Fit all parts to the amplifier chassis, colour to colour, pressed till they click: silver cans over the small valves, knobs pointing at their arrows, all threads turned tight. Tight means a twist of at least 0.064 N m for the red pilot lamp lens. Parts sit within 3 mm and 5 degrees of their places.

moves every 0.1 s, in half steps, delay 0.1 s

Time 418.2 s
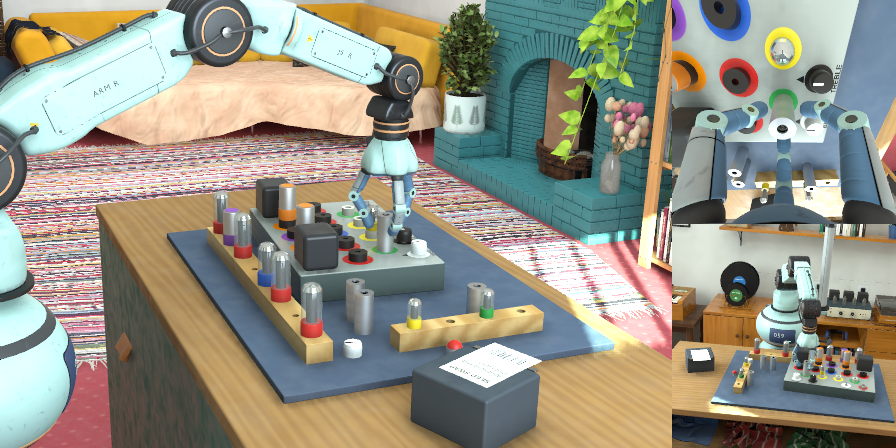C518 R523639665498600501597502477043t500470646i526515646m474515646e454550618

R500470500
R502464489
R507474470
R517486442
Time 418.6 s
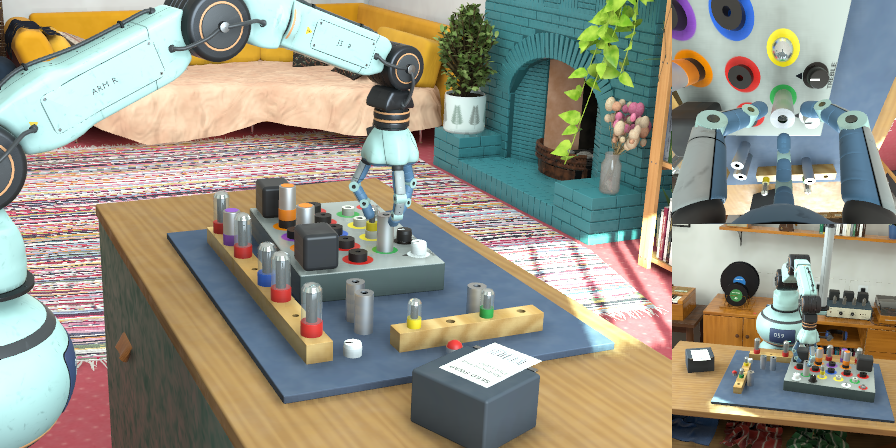C518 R523634664498600501597502477044t500470646i526515646m474515646e453548617

R523496418
R527502402
R527506400497500500500
R527506400
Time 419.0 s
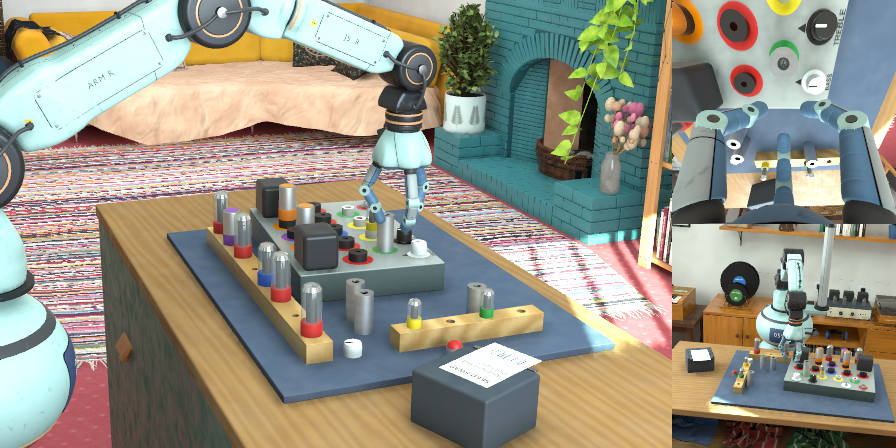C518 R528632648498600502597502477044t500470646i526515646m474515646e455542609

R527508400
R529506401499498498500
R529506401
R527508400
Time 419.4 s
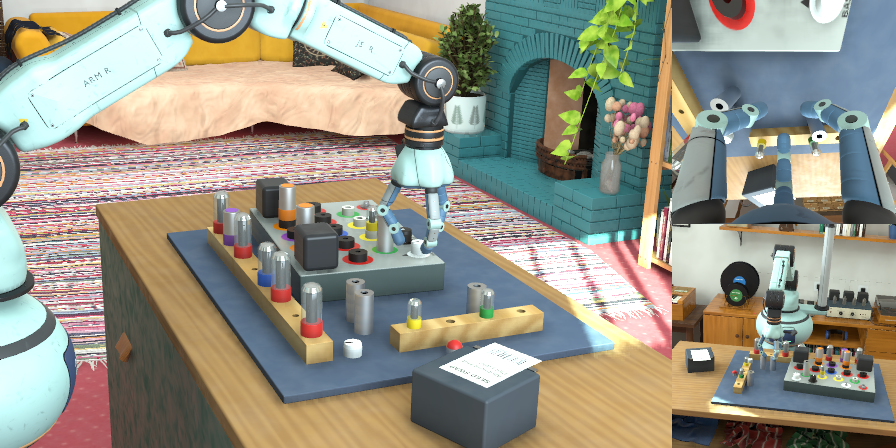C518 R534633626499600501597501477044t500470646i526515646m474515646e457539599

R526510401
R527516402
R527524402
R527536412499500498500
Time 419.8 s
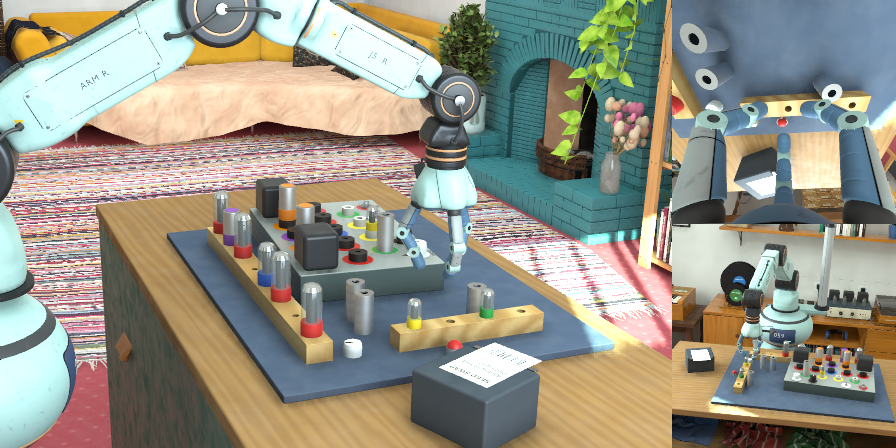C518 R540636604499600501597501477044t500470646i526515646m474515646e461540588

R522550426
R515554446
R507546472
R503534490
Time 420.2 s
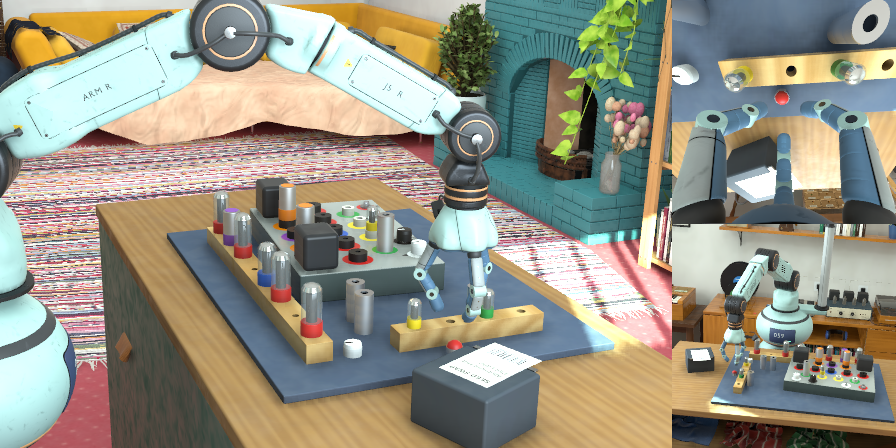C518 R545646588500600501597501477044t500470646i526515646m474515646e465547581

R502520499
R500512500
hold
hold
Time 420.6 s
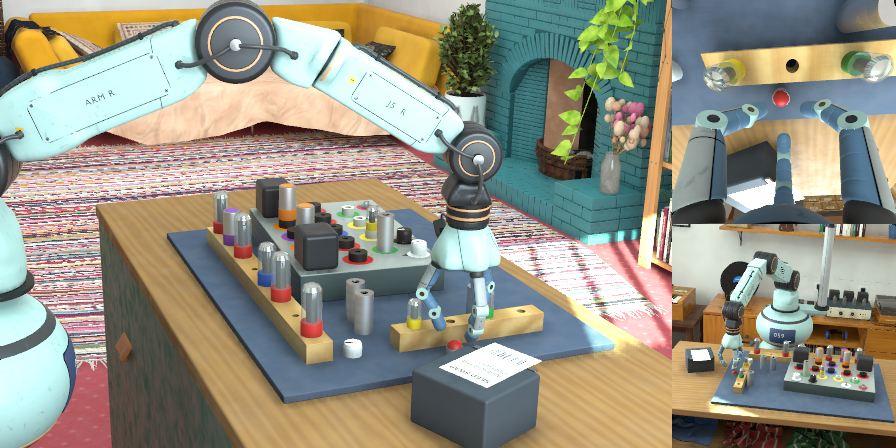C518 R545651586500600500597500477044t500470646i526515646m474515646e467549580

hold
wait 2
R497508500
R494516499499500498500
R496522501
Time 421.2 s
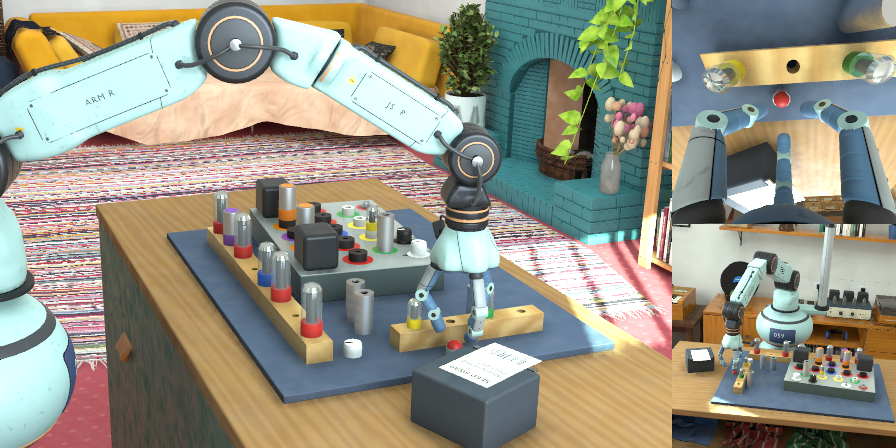C518 R545651586500600500597500477044t500470646i526515646m474515646e467549580

R500524500
R500524500
R500520500
R500516500
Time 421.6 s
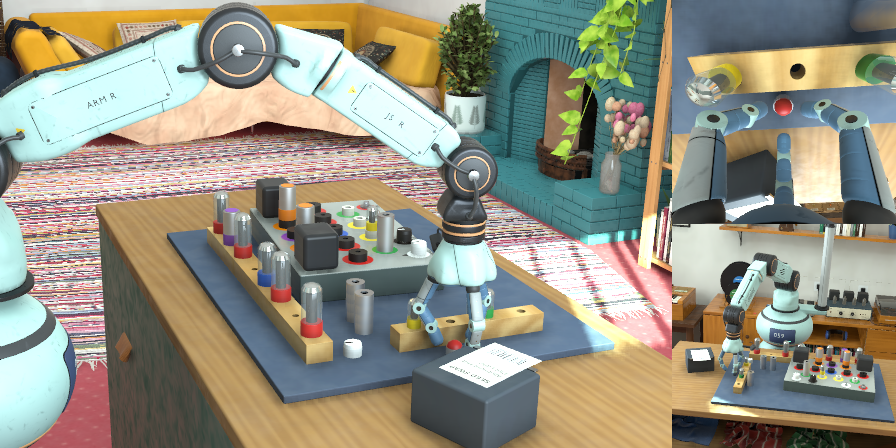C518 R544657586501600500597499477044t500470646i526515646m474515646e468551581

R500510500
R500504500
hold
hold
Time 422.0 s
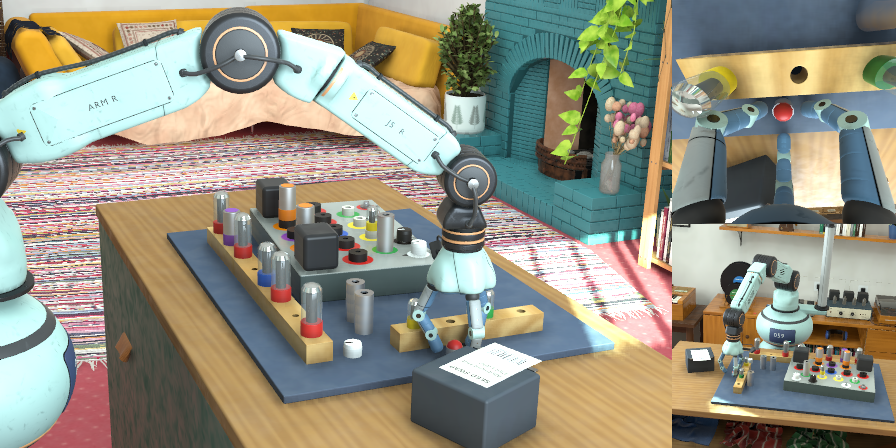C518 R544659586501600500597499477044t500470646i526515646m474515646e468553581

Rt500509500i495497501
hold
Rt500508500i494496500
Rt500504500i494496499
hold
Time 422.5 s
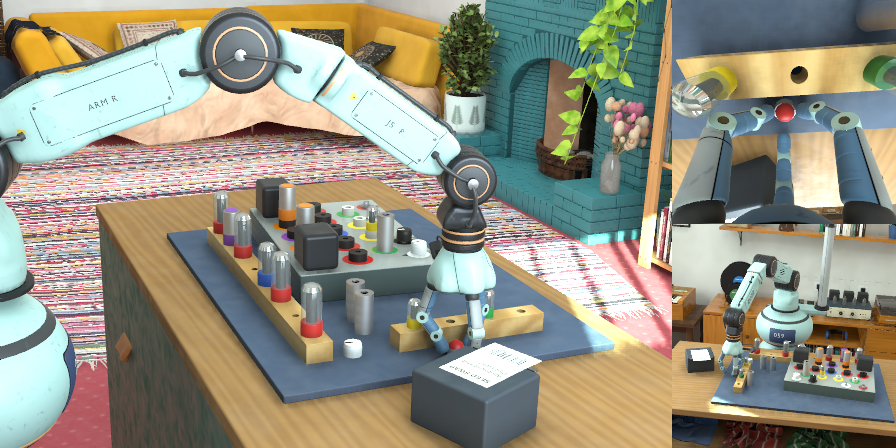C518 R544659586501600500597499477034t500479646i521512647m474515646e468553581

Rt500502500i495497499
Rt500503500i493496499
Rt500504500i493495499
Rt500505499i492494498
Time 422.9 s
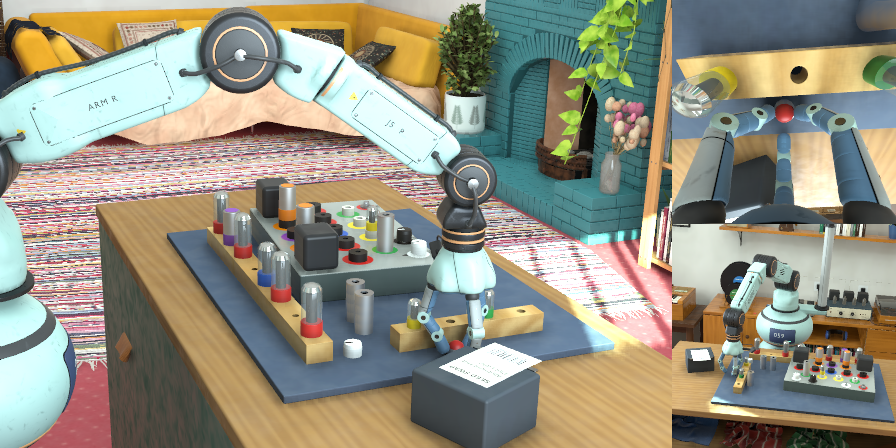C518 R544659586501600500597499477031t500480647i517511648m474515646e468553581

Rt500505498i493493496
Rt500506497i494492496
hold
R500498500
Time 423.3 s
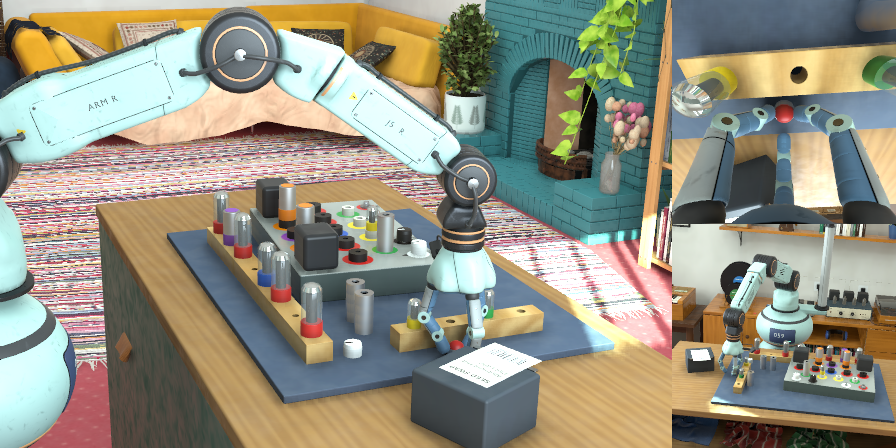C518 R544659586501600500597499477030t500481647i516511648m474515646e468552581

R500482500
R500462500
R498436507
R496420518
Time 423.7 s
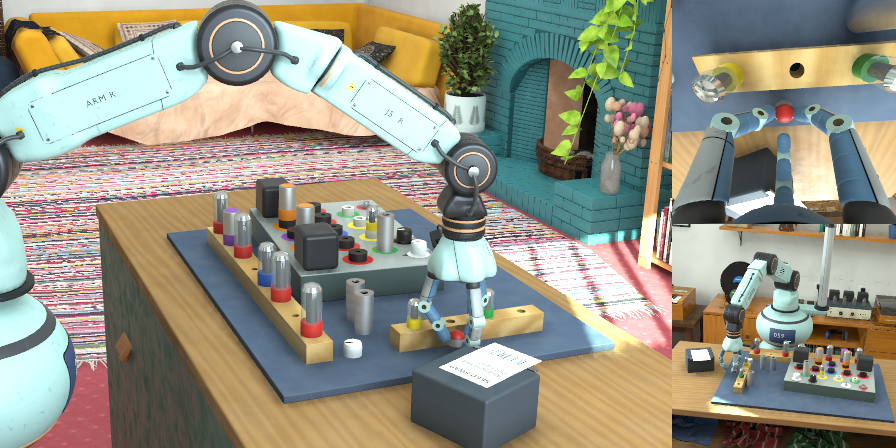C518 R544655586501600500597499477030t500481647i516511648m474515646e467550581

R491430542
R487454562
R483482580
R481506589
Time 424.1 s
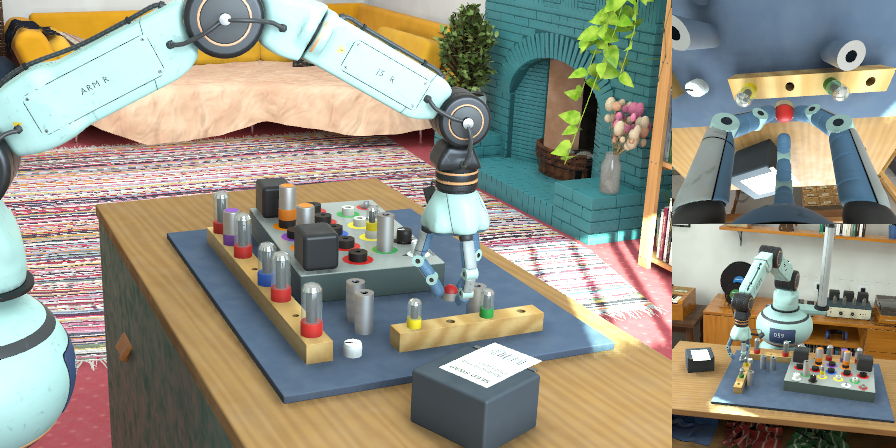C518 R542640597501600500597499477030t500481647i516511648m474515646e463542584

R479526593
R480538587
R484550572
R489558558
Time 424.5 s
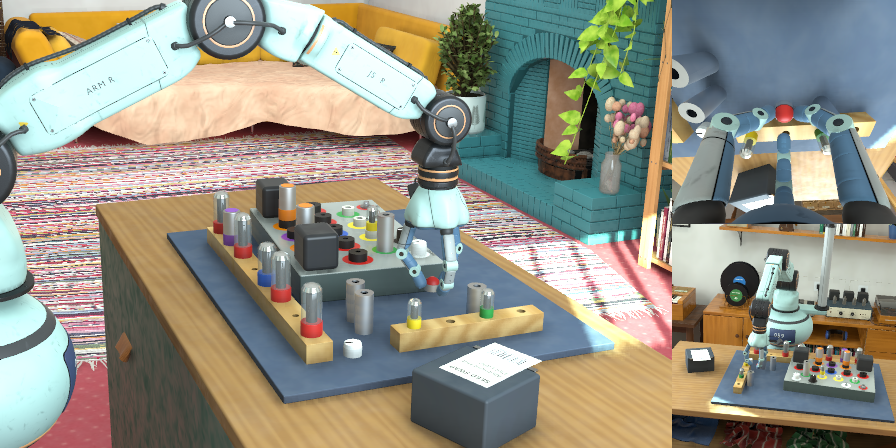C518 R538646616501600499597499477030t500481647i516511648m474515646e461544594

R494552535
R496540515
R498524501
R500514500
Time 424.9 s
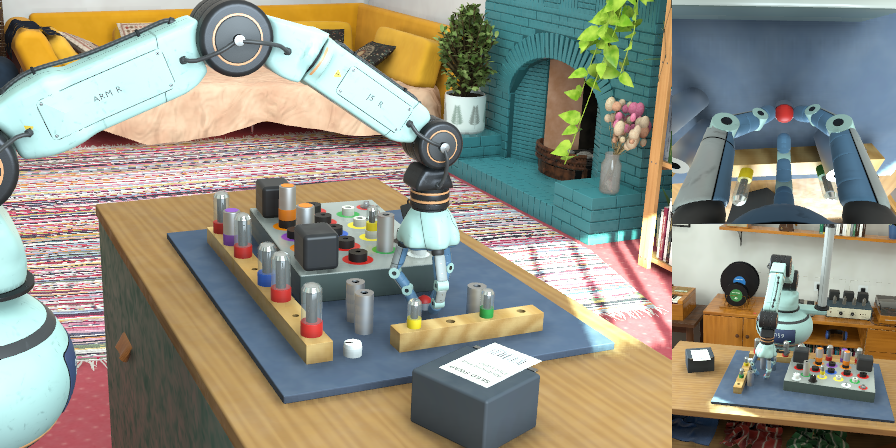C518 R536657623500600499597500477030t500481647i516511648m474515646e463550599

R502506499
hold
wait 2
R500502500
R500508500
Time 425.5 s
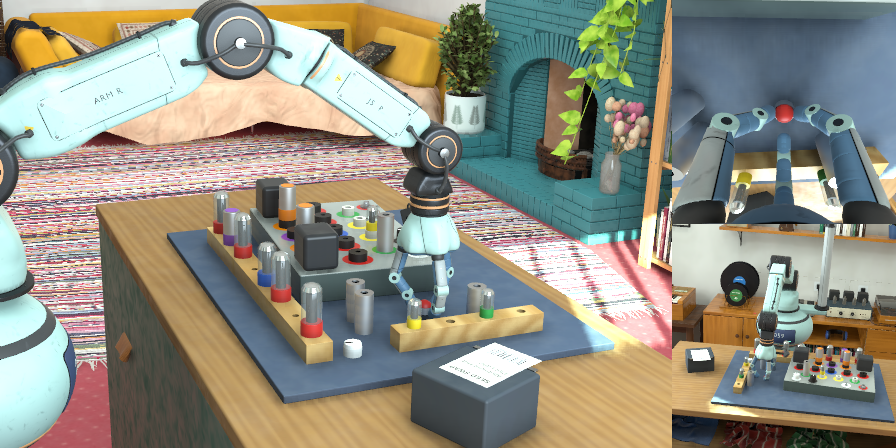C518 R536658623501600500597499477030t500481647i516511648m474515646e464551599

R500510500
R500510500
R500500500
hold
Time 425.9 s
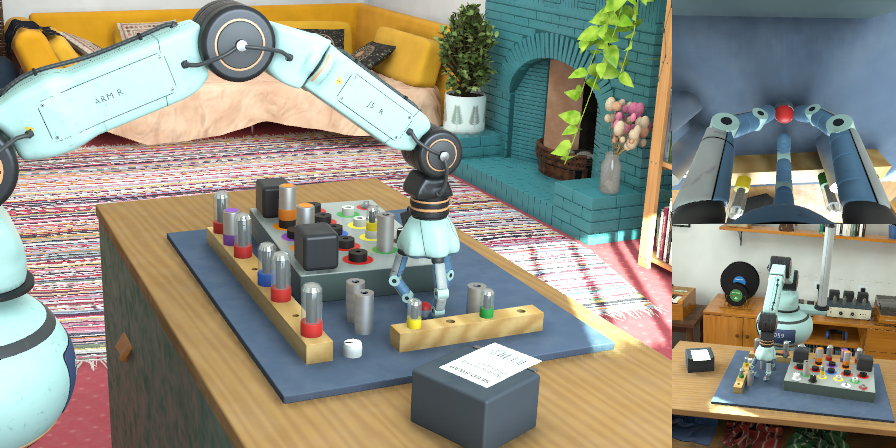C518 R536659623501600500597499477030t500481647i516511647m474515646e464552599

hold
hold
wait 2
Rt500490500i507504500m501499500
Rt500493498i505503499
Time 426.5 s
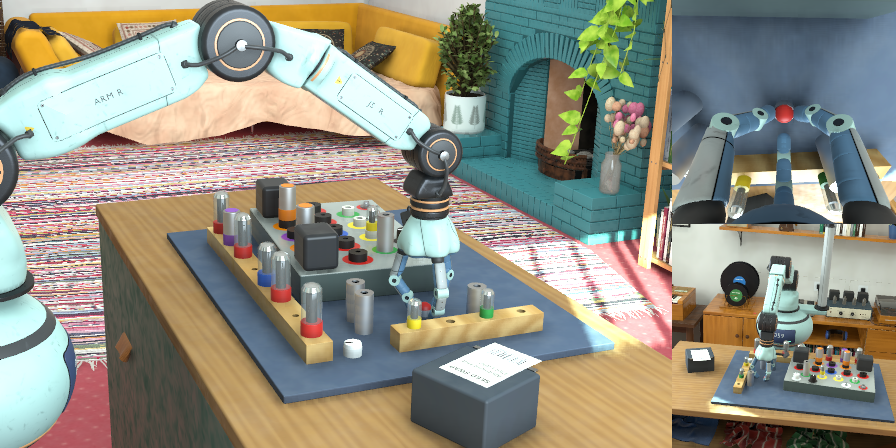C518 R536659623501600500597499477030t500481647i516511647m474515646e464552599

Rt500494498i505503499
Rt500494500i505503500
Rt500497501i504501500
Rt500499501
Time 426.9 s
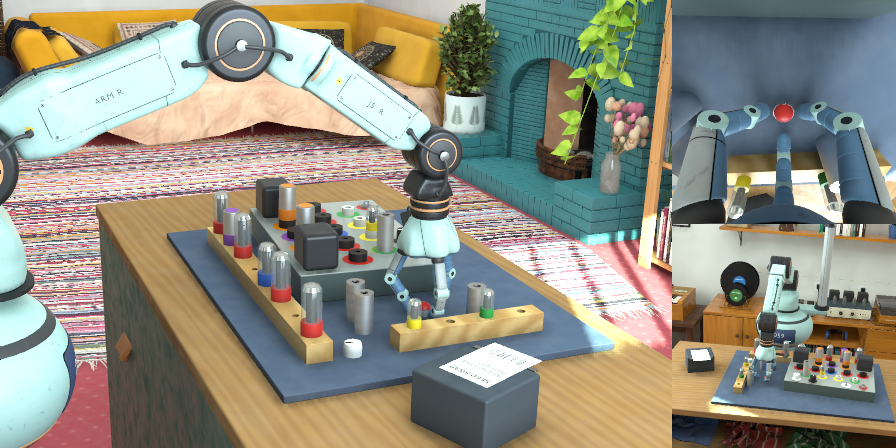C518 R536659623501600500597499477039t500472645i522514647m475514646e464552599

hold
hold
Rt500501500
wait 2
R500486500500498500500t500499500m500501500
R498474501500494500500
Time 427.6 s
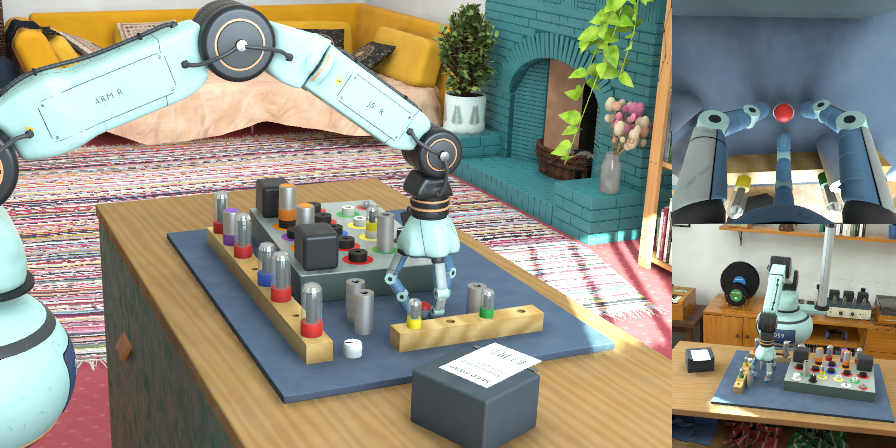C518 R536659623500600499597499478041t500472646i525514647m475514646e464552599

R498472501500484500500
R498478504501472502500
R499484506501468502500
R498484507500468500500
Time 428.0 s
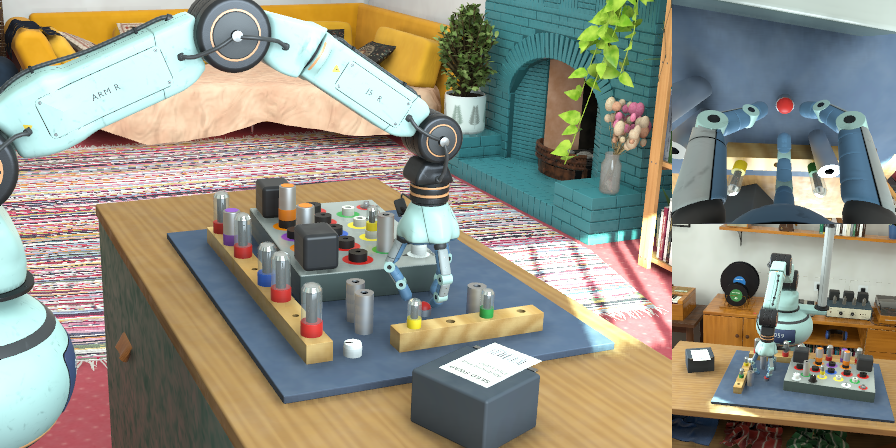C518 R536653623500600500600500493042t500471646i525514647m475515646e463549599

R494486509500474500500
R496490511498480501500
R498500507498488501500
R500508503
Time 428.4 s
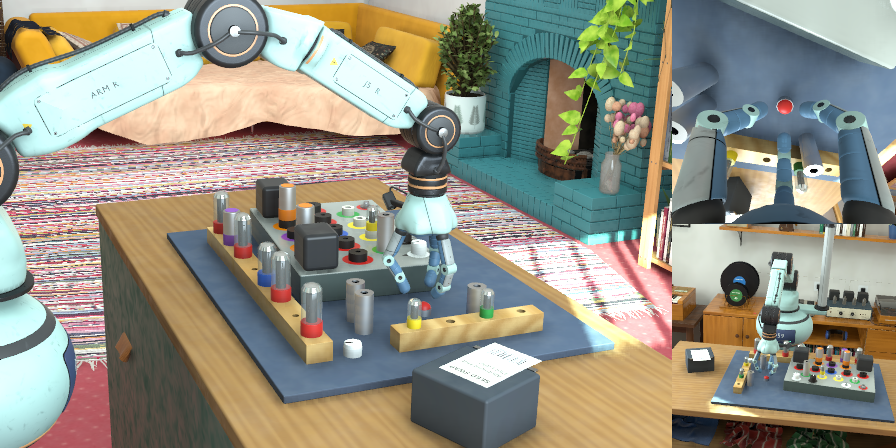C518 R535651625500600500600500510042t500471646i525514647m475515646e462548600

hold
hold
hold
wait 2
R502508499
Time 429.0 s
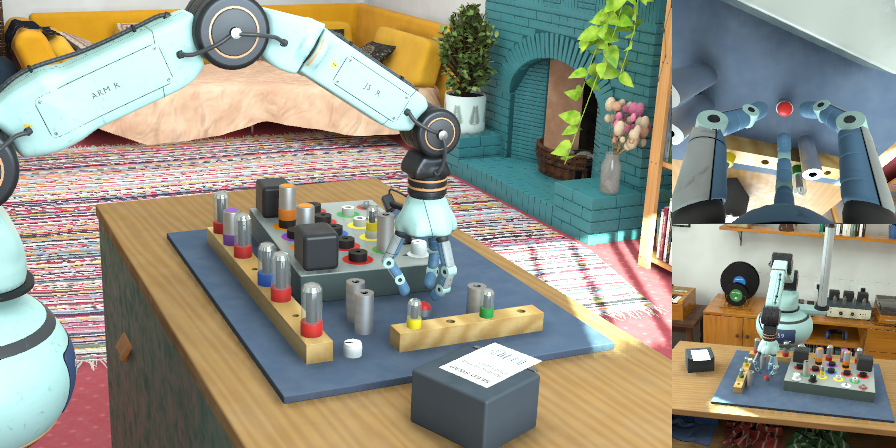C518 R535652625500600500599500511042t500471646i525514647m475515646e462548600

R502516499503500500500
R503522500
R500524500
R500524500
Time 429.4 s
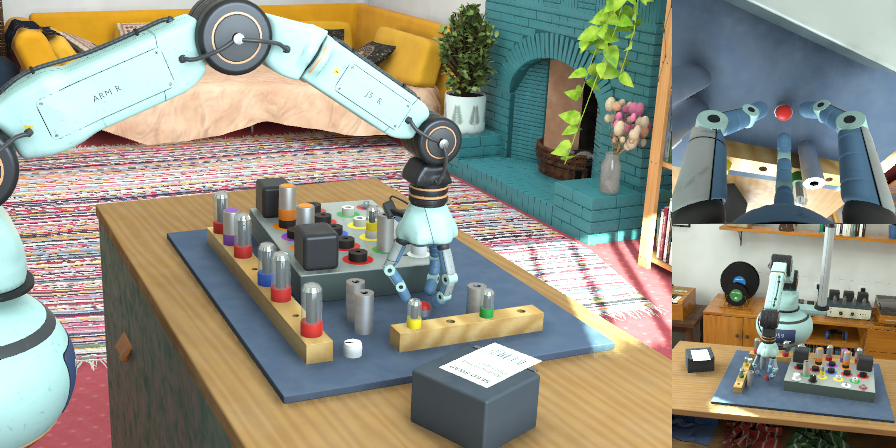C518 R535655625500600501599500511042t500471646i525514647m475515646e463550600

R500520500
R500514500
R500508500
hold
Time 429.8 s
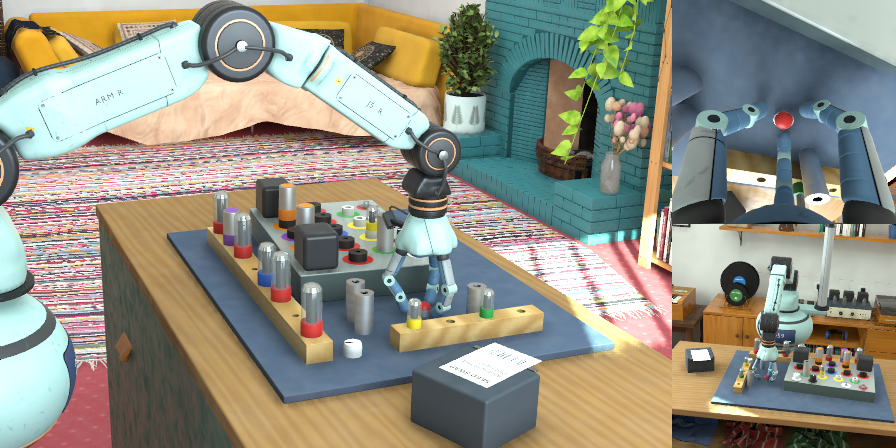C518 R535659625500600501599500511042t500471646i525514647m475515646e464552600

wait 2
Rt500504500i496497500m503498500
hold
Rt500504500i496497500m503498500
Rt500504500i495498500m503498500
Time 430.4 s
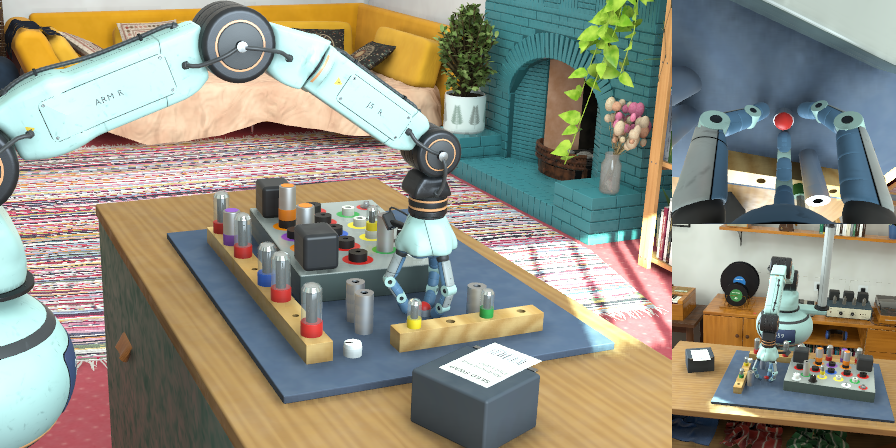C518 R535659625500600501599500511036t500474646i522513647m477514646e464553600

Rt500504500i495498500m503498500
Rt500504500i495498500m503498500
Rt500504500i496497500m504498500
Rt500504500i496497500m504498500
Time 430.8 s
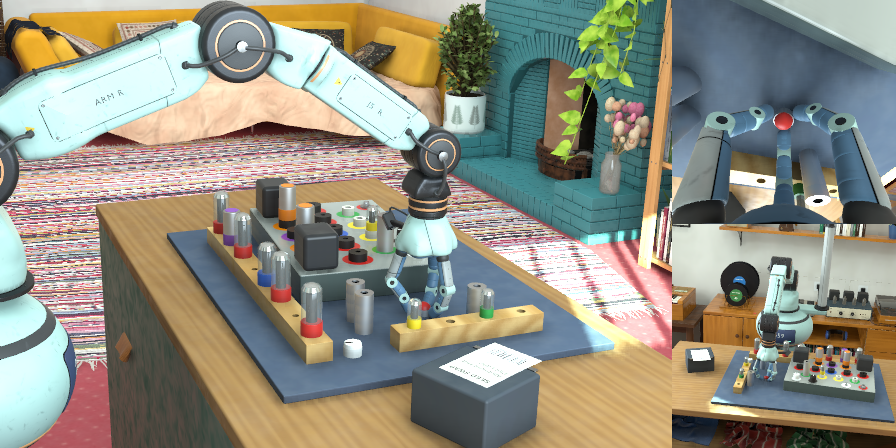C518 R535659625500600501599500511027t500478646i517510647m480511646e464553600

Rt500504500i495497500m504498500
Rt500501500i499499499m500499500
Rt500504498i494496496m505497497
Rt500508496i489493493m511494494
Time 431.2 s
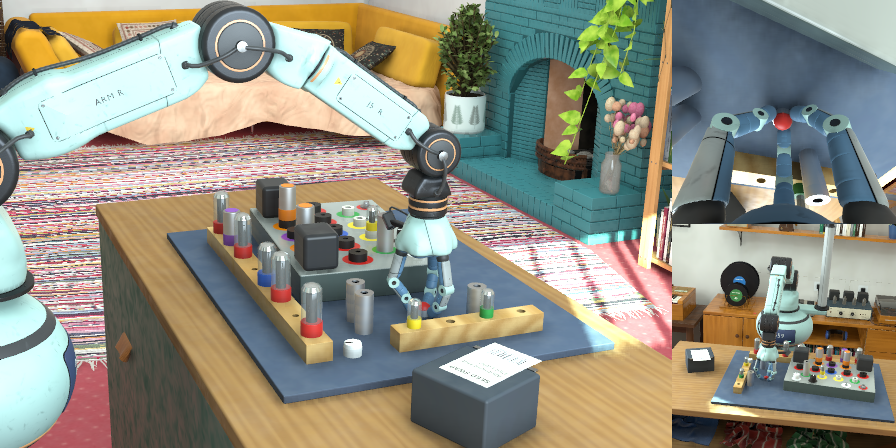C518 R535659625500600501599500511021t500481647i514508647m482510647e464553600

Rt500510495i486492492m514493493
Ri487492493m512493494
R500490500
R500468500i488492493
